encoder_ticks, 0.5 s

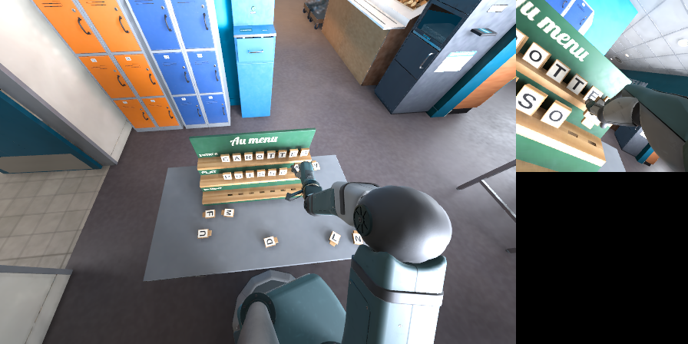R joints -66 43 118 -51 5, 291 575 164, 17 53 -83, 40 73 55, 0, tips 53 61 111, 21 43 63, 4 51 120. Torso joints 710. Base. Head 70 58. Camera -36 238 828, 18 50 -84, 94 -34 0
1293,2537,3390,1464,2108,0,53,61,111,21,43,63,4,51,120,710,0,0,2048,2843,2703

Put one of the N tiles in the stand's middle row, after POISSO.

1296,2449,3464,1575,2097,0,47,66,110,21,42,63,5,49,119,710,0,0,2048,2842,2703
